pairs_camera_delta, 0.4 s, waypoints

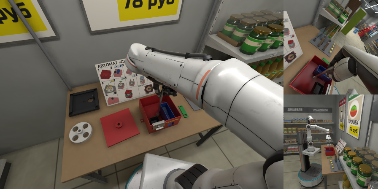R 109 -5 645, 0 65 76, 93 -27 23, 0, tips 21 51 177, 23 81 179, 9 62 106, -14 57 94, -30 55 85. Base. Camera 722, 0 -64 -77

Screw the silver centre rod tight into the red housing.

position x=-3 y=-1 z=+1 rotation rx=+0.3 ry=+28.7 rz=+34.3 thumb thumb_x=+1 thumb_y=+10 thumb_z=-4 index index_x=+2 index_y=-10 index_z=-4 middle middle_x=+0 middle_y=+0 middle_z=-8 ring ring_x=+0 ring_y=+1 ring_z=-6 little little_x=+1 little_y=+2 little_z=-6 | base forward=+0 left=+0 turn_left=+0.0
